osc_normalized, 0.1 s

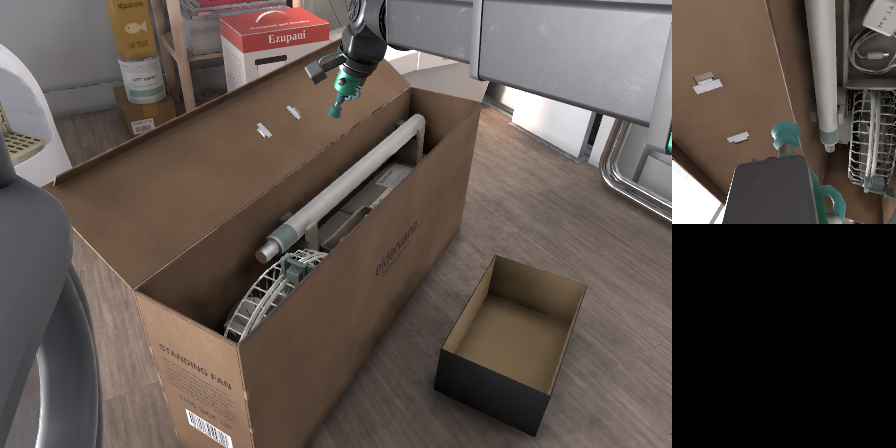R 743 609 456, 9 37 -92, -20 -90 -38, 40. Camera -74 332 839, 77 26 -59, 32 -95 0

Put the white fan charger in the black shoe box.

[0.011, -0.109, -0.094, -0.121, 0.025, -0.007, -1.00]
